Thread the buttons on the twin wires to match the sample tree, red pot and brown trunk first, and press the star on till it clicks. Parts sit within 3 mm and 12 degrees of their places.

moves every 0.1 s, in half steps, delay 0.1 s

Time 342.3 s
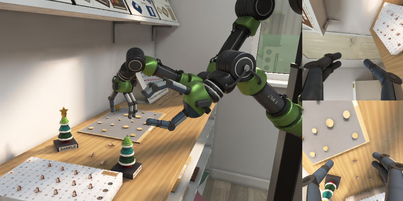C515 R474583507501600499579499439094t500445646i512556647m488555647e567553517 L503543392404513475513599503053t500535645i512465646m488465646e626563424

R481522638502512500500t500511500i500490500m500490500
R479520640502512500500t500509499i500490499m500490499
R479520638502512500500t500511500i500490500m500489500
R479520638500512502500t500505500i500491500m500496500
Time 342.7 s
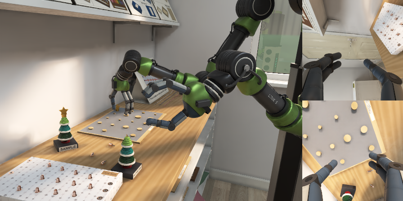C515 R470587529501600500575499434073t500455645i512546647m488545647e567553525 L503543392404513475513599503053t500535645i512465646m488465646e626563424

R479520638500512502500t500505500i500489500m500490500
R481520638500512502500t500505500i500495500m500495500
R481520638502512500500t500511500i500495500m500488500
R479520640502512500500t500505500i500495500m500495500
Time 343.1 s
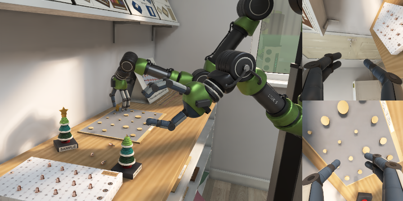C515 R467591551501600499570499429057t500462646i512536647m488537647e564552533 L503543392404513475513599503053t500535645i512465646m488465646e626563424

R479520638502512500500t500510500i500488500m500489500
R479520638500512502500t500504499i500495499m500497499
R481520638500512502500t500503500i500497500m500497500
R481518638500512502500t500505500i500494500m500494500
